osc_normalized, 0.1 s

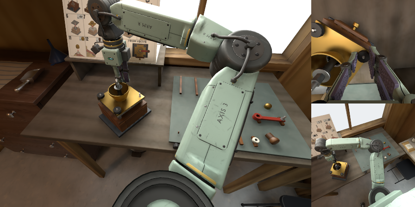R 653 202 135, 0 0 -100, 100 -8 0, 24. Base. Camera 234 10 487, 66 9 -75, 13 -99 0

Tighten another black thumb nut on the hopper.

[0.000, 0.000, 0.000, 0.000, 0.000, -0.326, 0.99, 0.000, 0.000, 0.000]
